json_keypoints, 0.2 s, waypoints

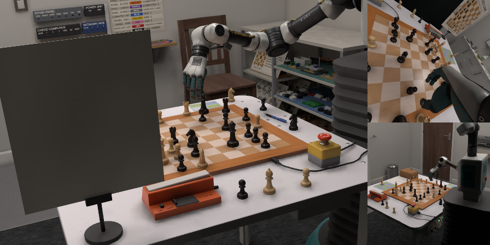R 496 -461 120, 4 -10 -99, 77 64 -3, 44, tips 15 18 124, 23 77 125, 6 76 125, -10 40 66, -21 39 60. Base. Camera 1428 901 591, -50 -80 -33, -83 55 -7
{"arm": {"points": [491.4, -449.6, 239.0, 472.0, -481.8, 120.6, 520.9, -440.9, 118.7], "thumb": [15.1, 17.7, 124.5], "index": [23.4, 76.7, 125.1], "middle": [6.0, 76.4, 125.2], "ring": [-10.0, 40.1, 66.1], "little": [-21.5, 39.0, 59.6]}, "base": [0.0, 0.0, 0.000]}

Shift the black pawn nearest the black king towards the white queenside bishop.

{"arm": {"points": [492.8, -449.0, 215.6, 468.7, -471.6, 95.9, 518.8, -431.7, 95.4], "thumb": [15.2, 17.5, 124.5], "middle": [5.9, 76.5, 125.2], "ring": [-10.1, 39.5, 66.3], "little": [-21.2, 39.0, 59.5]}, "base": [-0.1, -0.1, 0.000]}
